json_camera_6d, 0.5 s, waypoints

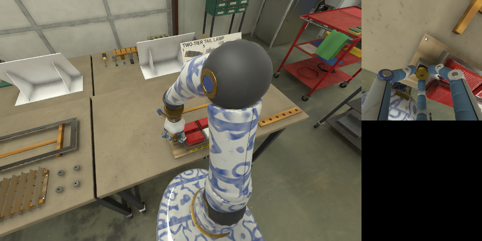R -26 78 731, 0 61 79, 94 -26 20, 30, tips 0 -23 146, 20 12 146, -20 12 146. Base. Camera 1547, 0 -61 -79
{"arm": {"position": [-0.026, 0.078, 0.731], "rotation": [-0.331, -0.749, 0.574, 0.944, -0.261, 0.204], "gripper": 0.030, "thumb": [0.000, -0.023, 0.146], "index": [0.020, 0.012, 0.146], "middle": [-0.020, 0.012, 0.146]}, "base": [0.000, 0.000, 0.000]}

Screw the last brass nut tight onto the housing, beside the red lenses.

{"arm": {"position": [-0.026, 0.078, 0.731], "rotation": [-0.998, -0.046, 0.032, 0.056, -0.791, 0.610], "gripper": 0.033, "thumb": [0.000, -0.025, 0.147], "index": [0.021, 0.012, 0.146], "middle": [-0.020, 0.011, 0.146]}, "base": [0.000, 0.000, 0.000]}
